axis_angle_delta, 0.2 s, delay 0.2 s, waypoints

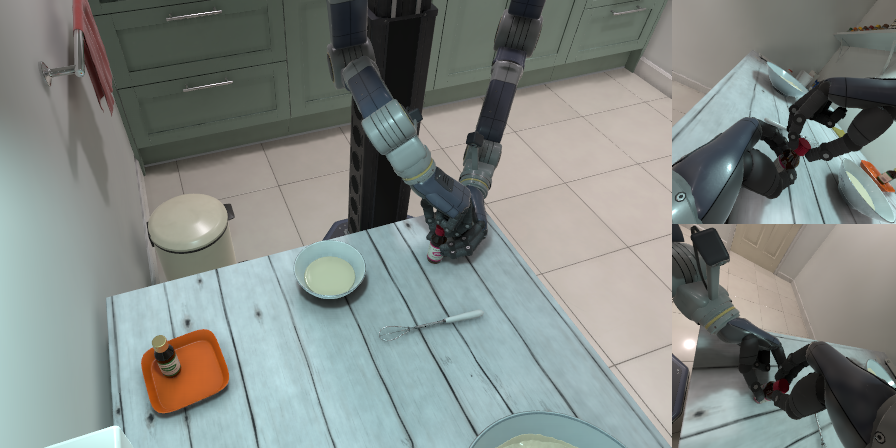R 386 -115 90, 1 -1 -100, 57 82 0, 13, tips 16 32 124, 23 60 125, 6 62 125, -10 40 59, -21 40 54. L 386 -112 46, 20 -93 -30, -98 -21 -1, 22, tips 15 -29 124, 23 -66 125, 7 -67 124, -11 -43 56, -22 -41 51. Camera 946 -524 786, -65 23 -72, 33 94 0

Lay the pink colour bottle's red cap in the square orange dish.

right position: 0.0 -0.1 0.0; rotation: 0.00 0.02 1.00 44.9; gripper: 0.0; thumb: -0.1 1.5 -0.4; index: -0.2 -0.9 -0.3; middle: 0.0 -0.5 -0.2; ring: -0.1 0.2 -0.3; little: 0.0 0.2 -0.3
left position: -0.2 0.0 -0.4; rotation: 0.55 0.82 -0.15 0.9; gripper: 0.8; thumb: 0.2 -4.0 -2.0; index: -0.3 2.3 -1.0; middle: -0.2 2.0 -0.8; ring: 0.0 0.0 0.0; little: 0.1 0.1 0.1
